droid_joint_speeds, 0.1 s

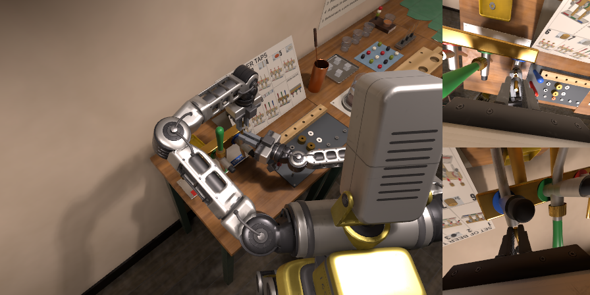R joints 62 9 -95 94 -39 -35 -77, 461 205 187, 59 81 1, -81 59 0, 10. L joints 118 42 -112 95 -70 86 -96, 465 208 244, 0 0 -100, 59 -81 0, 22. Torso joints 472. Base. Camera -179 304 1052, 57 -2 -82, -7 -100 -3

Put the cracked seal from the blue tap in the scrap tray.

[0.00, 0.00, 0.00, 0.01, 0.00, 0.00, 0.00, 1.00, 0.01, 0.00, 0.00, 0.01, 0.00, 0.00, 0.01, 1.00, 0.000, 0.000, 0.000, 0.00]
